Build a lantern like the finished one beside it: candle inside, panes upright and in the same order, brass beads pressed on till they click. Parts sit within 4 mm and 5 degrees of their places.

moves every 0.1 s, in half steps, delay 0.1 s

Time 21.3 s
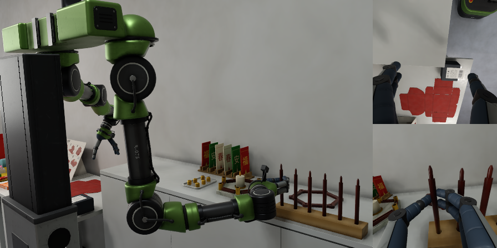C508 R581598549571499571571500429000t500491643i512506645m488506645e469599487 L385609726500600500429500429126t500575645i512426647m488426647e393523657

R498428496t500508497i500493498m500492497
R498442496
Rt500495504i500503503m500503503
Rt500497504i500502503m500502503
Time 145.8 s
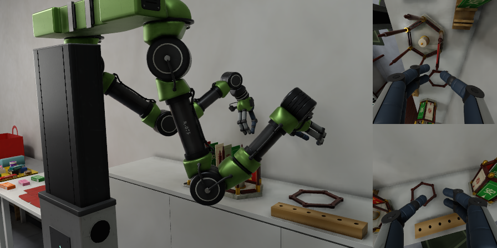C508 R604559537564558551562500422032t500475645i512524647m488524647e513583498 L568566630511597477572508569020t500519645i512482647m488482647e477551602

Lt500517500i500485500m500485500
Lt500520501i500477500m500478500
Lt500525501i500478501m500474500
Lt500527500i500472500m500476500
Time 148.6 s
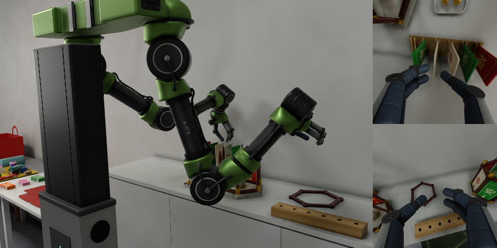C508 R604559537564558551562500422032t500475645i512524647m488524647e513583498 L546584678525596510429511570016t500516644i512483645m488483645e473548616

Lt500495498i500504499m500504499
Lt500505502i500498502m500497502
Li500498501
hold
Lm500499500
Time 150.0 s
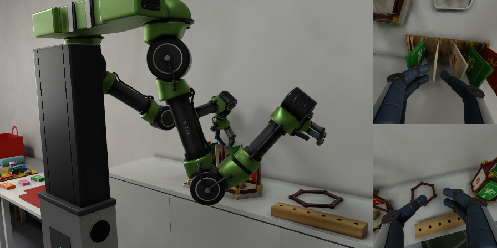C508 R604559537564558551562500422032t500475645i512524647m488524647e513583498 L548592679525596510429511569020t500519645i512482647m488482647e474547616

hold
hold
Lt500498500i500503500m500502500
Lt500495500i500505500m500505500
Lt500495500i500505500
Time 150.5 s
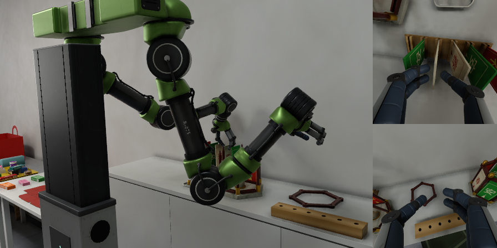C508 R604559537564558551562500422032t500475645i512524647m488524647e513583498 L549594679525596510429511569018t500518645i512483647m488483647e474547616

Lt500495500i500505500m500505500
Lt500495500i500505500m500505500
Lt500495500i500505500m500505500
Lt500495500i500506500m500505500
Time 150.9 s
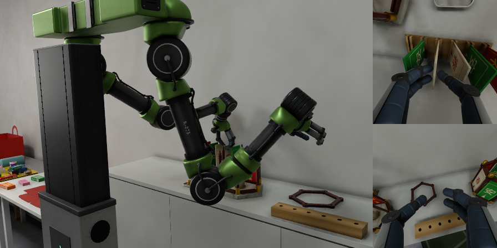C508 R604559537564558551562500422032t500475645i512524647m488524647e513583498 L549594679525596510429511569007t500512646i512489647m488488647e474547616

Lt500495500i500506500m500505500
Lt500498499i500502499m500501499
Lt500492496i500506497m500506497
Lt500486492i500511494m500510495
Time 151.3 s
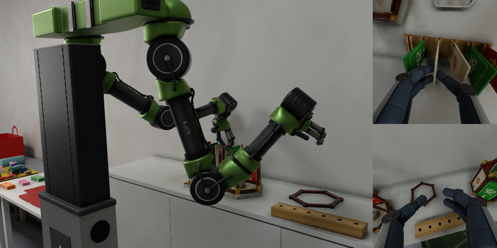C508 R604559537564558551562500422032t500475645i512524647m488524647e513583498 L549593679525596510429511569001t500510646i512492647m488491647e474547616

Lt500483491i500514493m500513494
L497498499
Lt500485492
hold
L496488500
L496476500
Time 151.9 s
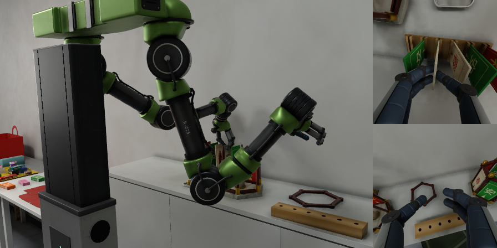C508 R604559537564558551562500422032t500475645i512524647m488524647e513583498 L549594679525596510429511569000t500508645i512492647m488492646e474547616

L496460500
L496450500
L497456499
hold
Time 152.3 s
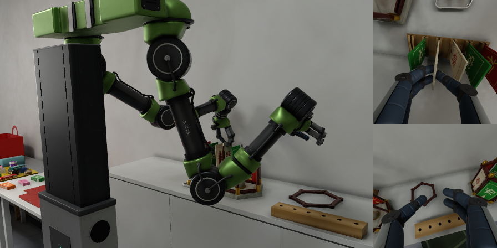C508 R604559537564558551562500422032t500475645i512524647m488524647e513583498 L549589679525596510429511569000t500508645i512492647m488492646e474546616

hold
hold
L496498500
hold
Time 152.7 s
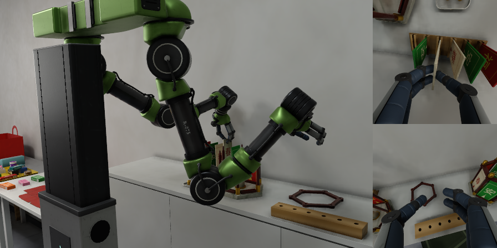C508 R604559537564558551562500422032t500475645i512524647m488524647e513583498 L549586679525596510429511569000t500508645i512492647m488492646e475545616

hold
L496470495496494495500
L496438491493492490500
L492398493492500488500
L488376499494516492500
L490372503496540497500
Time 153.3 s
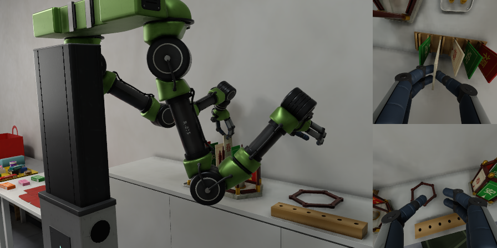C508 R604559537564558551562500422032t500475645i512524647m488524647e513583498 L549575678529595507428517567000t500508645i512493647m488492646e475544618

L497382504499562498500
L505400502503580496500
L513414498505586491500
L519426489503576483500
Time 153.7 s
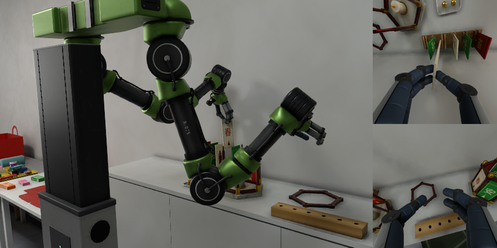C508 R604559537564558551562500422032t500475645i512524647m488524647e513583498 L549557678531595496455518587000t500508645i512493647m488492646e476540622

L522438476499558474500
L527464465491528467500
L528492457484502463500
L519524448482478468500
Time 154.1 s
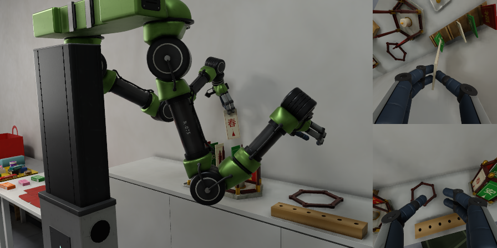C508 R604559537564558551562500422032t500475645i512524647m488524647e513583498 L553548675539591486485522596000t500508644i512493646m488492646e474540623

L507550441485466478500
L487578426492470497500
L471600416498482514500
L459612406509496531500
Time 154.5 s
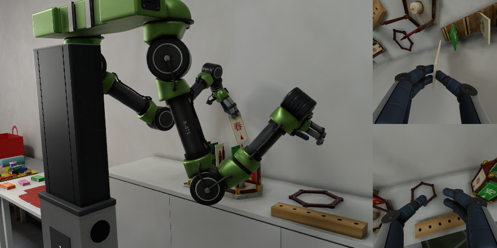C508 R604559537564558551562500422032t500475645i512524647m488524647e513583498 L555557664552584485474532591000t500508644i512493646m488492646e469553615

L455616406517506539500
L461604415522512541500t500486493m500513494
L470586424522514536500
L486562434517512525500
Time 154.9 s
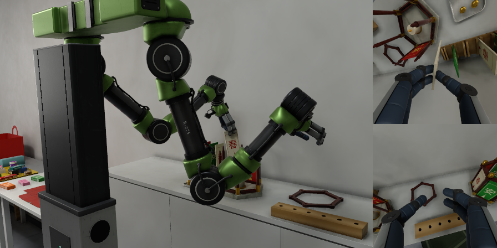C508 R604559537564558551562500422032t500475645i512524647m488524647e513583498 L548575650534594492471518594000t500508645i512493646m488492646e466562603

L496544442
L501524462
L501510479
L498502492
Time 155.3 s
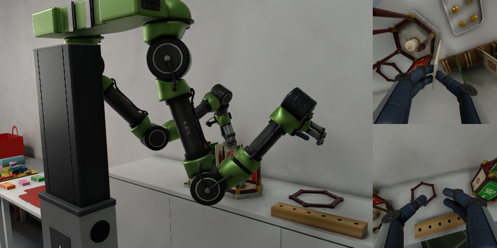C508 R604559537564558551562500422032t500475645i512524647m488524647e513583498 L548582642526596497474510596000t500508645i512493646m488492646e465564598

hold
hold
hold
hold
L501498488
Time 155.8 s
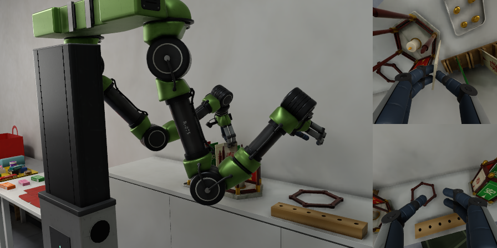C508 R604559537564558551562500422032t500475645i512524647m488524647e513583498 L548583641526597497474510596000t500508645i512493646m488492646e465564597

L505500478499500498500
L507500468
L507502468
L504508476
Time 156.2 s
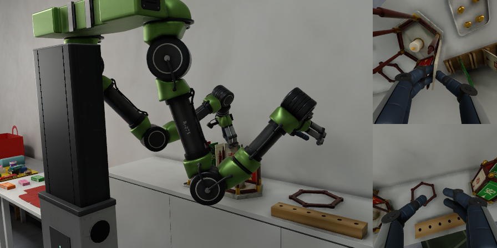C508 R604559537564558551562500422032t500475645i512524647m488524647e513583498 L549583637527596496474511596000t500508645i512493646m488492646e465565596

L500516487
L497524495
L497528499
L496528500
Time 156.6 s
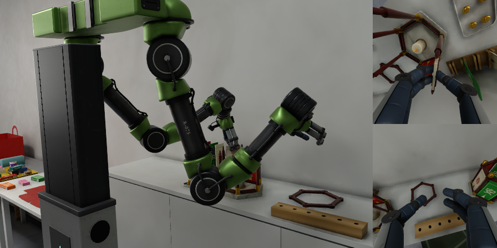C508 R604559537564558551562500422032t500475645i512524647m488524647e513583498 L550586635526596496474511596000t500508645i512493646m488492646e464566594

L496526500
L496518500
hold
hold
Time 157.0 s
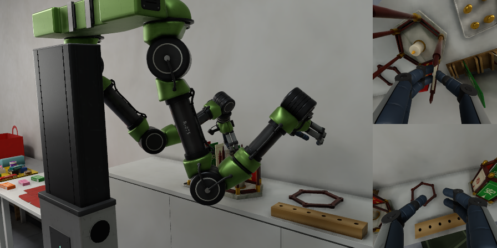C508 R604559537564558551562500422032t500475645i512524647m488524647e513583498 L549590635526596496474511596000t500508645i512493646m488492646e463567594

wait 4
L497498499t500490496i500511495m500510495
L499498498499502498500t500493498i500509496m500508497
L498498496t500495499i500507497m500506498
L498500496t500496499i500506498m500505498
L496502497t500496499i500505498m500505498
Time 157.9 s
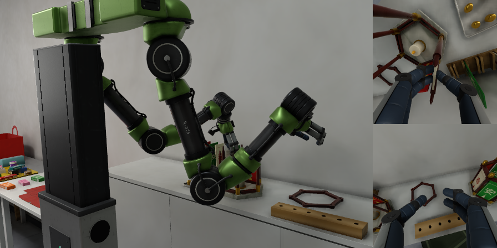C508 R604559537564558551562500422032t500475645i512524647m488524647e513583498 L550590635527596496474511596000t500509646i512493647m488492647e463567594

L497504499t500497499i500504498m500504498
L497504499
L497504499t500497499m500503499
L497504499i500503499
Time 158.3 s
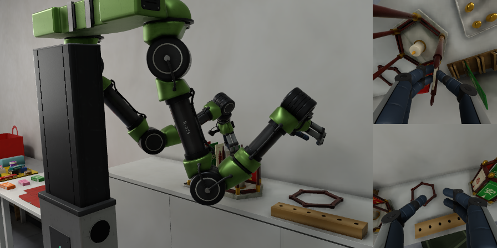C508 R604559537564558551562500422032t500475645i512524647m488524647e513583498 L550591635527596496475511596000t500509646i512492647m488492646e463567594

Lt500498499
L496502500
Lm500503499
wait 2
Lt500501500i500499500m500499500
hold
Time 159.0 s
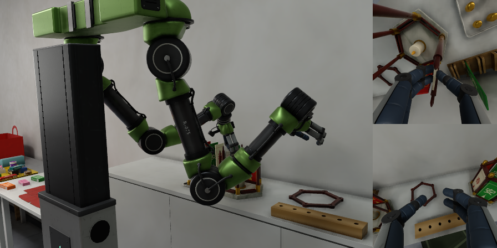C508 R604559537564558551562500422032t500475645i512524647m488524647e513583498 L550591635527596496475511596001t500510646i512492647m488491647e463567594

Lt500501500
Lt500501500i500499500m500499500
hold
Lt500501500i500499500m500499500
Li500499500m500499500
Lt500501500
Li500499500m500499500
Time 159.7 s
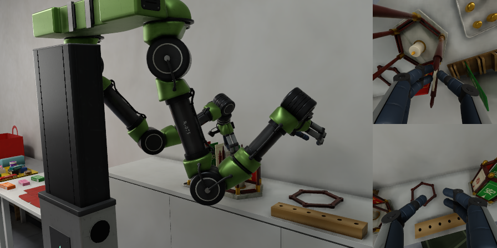C508 R604559537564558551562500422032t500475645i512524647m488524647e513583498 L550592635527596496475512596006t500512646i512490647m488489647e463567594

Lt500501500i500499500m500499500
hold
Lt500501500i500499500m500499500
hold
Lt500501500i500499500m500499500
Lt500507500i500492500m500493500
hold
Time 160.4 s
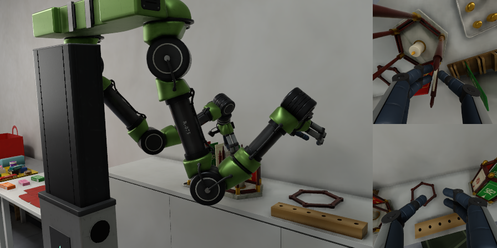C508 R604559537564558551562500422032t500475645i512524647m488524647e513583498 L550592635527596496475512596012t500515646i512487647m488487647e463567594

hold
hold
hold
hold
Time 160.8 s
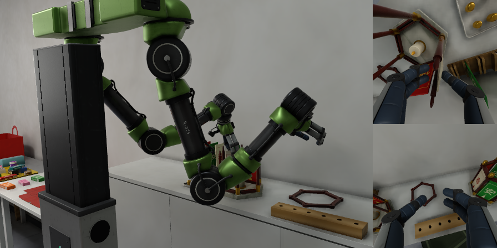C508 R604559537564558551562500422032t500475645i512524647m488524647e513583498 L550592635527596496475512596022t500520646i512481647m488481647e463567594

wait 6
L496494502504502503500t500494500i500506500m500506500
L497492504508502503500
L497492504508502503500t500494500i500506500m500506500
Lt500494500i500506500m500506500
Lt500494500i500506500m500506500
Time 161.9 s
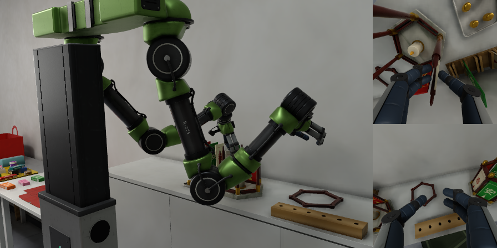C508 R604559537564558551562500422032t500475645i512524647m488524647e513583498 L550591635526597499475508597008t500513646i512488647m488488647e463567593

Lt500494500i500506500m500506500
Lt500494499i500506499m500506499
Lt500494497i500505498m500505498
Lt500488493i500509495m500509495
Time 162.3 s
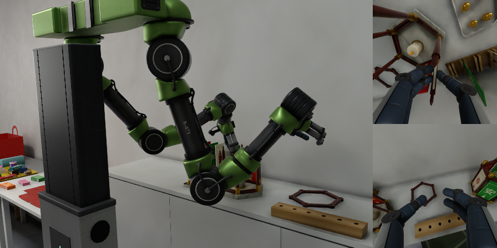C508 R604559537564558551562500422032t500475645i512524647m488524647e513583498 L550591635526597499475507597000t500509646i512492647m488492647e463567593

L497498499t500483490i500513493m500513493
L497496499
L497492499t500484492m500513494
hold
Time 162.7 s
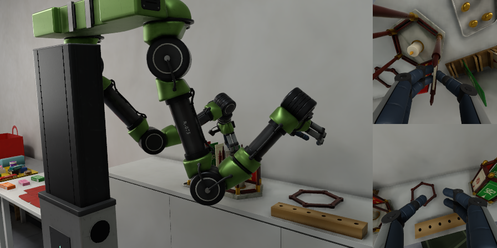C508 R604559537564558551562500422032t500475645i512524647m488524647e513583498 L550590635525597499475507597000t500508645i512492646m488492646e463567593

hold
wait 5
L495498498t500489495i500510496m500510496
L494498496500502500500t500491497i500507497m500507497
L496498495t500493498i500506498m500506498
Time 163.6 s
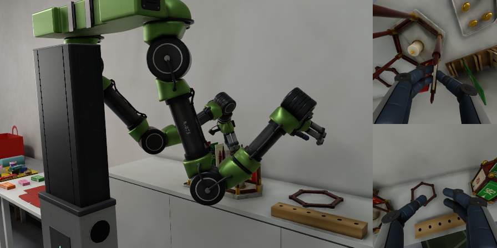C508 R604559537564558551562500422032t500475645i512524647m488524647e513583498 L550590635526597499476507597000t500508645i512492646m488492646e463567593

Lt500494498i500505498m500505498
L498502496497500499500t500495498i500504498m500504498
L497504499t500496498i500503498
L496506500t500497499i500503499m500503499
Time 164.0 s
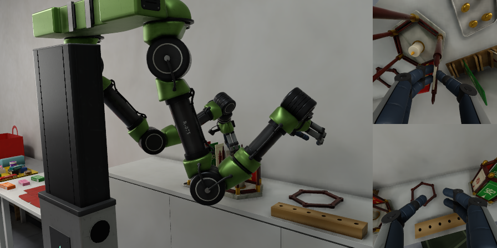C508 R604559537564558551562500422032t500475645i512524647m488524647e513583498 L550590635525597499476508597000t500509646i512492647m488492647e463567593

L496506500500500500500
hold
Lt500497499i500503499
Lt500498499
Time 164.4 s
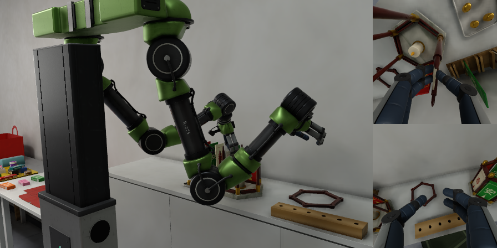C508 R604559537564558551562500422032t500475645i512524647m488524647e513583498 L550591635526597498476508597001t500509646i512491647m488491647e463567593

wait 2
Lt500501500i500499500m500499500
hold
Lt500501500
Lt500501500i500499500m500499500
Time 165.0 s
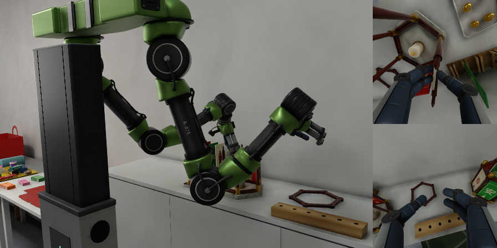C508 R604559537564558551562500422032t500475645i512524647m488524647e513583498 L550591635525597498476508597003t500510646i512490647m488491647e463567593

Li500499500m500499500
Lt500501500
Li500499500m500499500
Lt500501500i500499500m500499500
hold
Lt500501500i500499500m500499500
hold
Lt500501500i500499500m500499500
Li500499500m500499500
Lt500501500
L497484499t500506500i500494500m500494500
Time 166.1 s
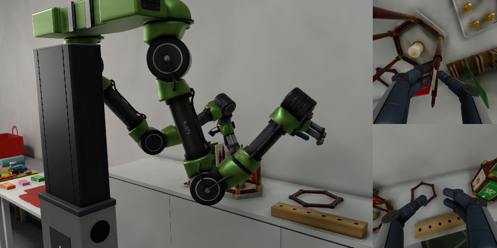C508 R604559537564558551562500422032t500475645i512524647m488524647e513583498 L550591635525597498476508597008t500513646i512488647m488488647e463567593

L497462499
L498440501
L496430500
L496440500
